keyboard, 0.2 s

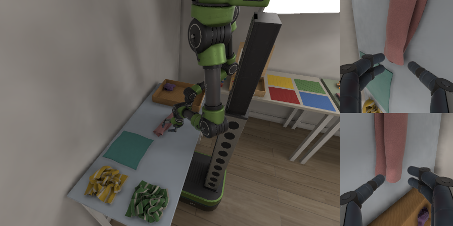R 53 884 1010, -62 75 24, -70 -66 27, 40, tips 0 -30 145, 12 28 147, -12 28 147. L -25 885 841, -62 75 24, 70 66 -27, 40, tips 0 29 146, 12 -29 146, -12 -28 146. Base. Camera 1760, 0 66 75, 100 0 0

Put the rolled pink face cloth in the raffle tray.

R> r9 x1 L> r10 l1
